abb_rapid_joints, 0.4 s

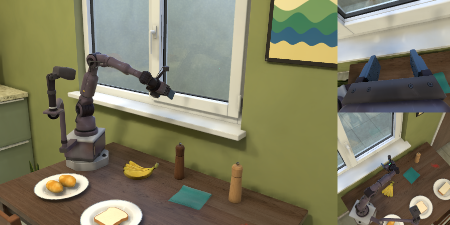R joints 40 19 18 88 52 74 -98, 448 -50 430, 41 72 -56, 87 -50 -1, 70. Camera 680 -1630 802, -13 95 -28, 99 14 2
MoveAbsJ [40.3,19.0,18.5,88.3,52.0,74.0,-98.4], vmax, fine, tool0;
g_MoveTo 69.5;

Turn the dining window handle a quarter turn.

MoveAbsJ [40.3,6.3,20.4,91.5,56.9,80.2,-91.9], vmax, fine, tool0;
g_MoveTo 65.0;
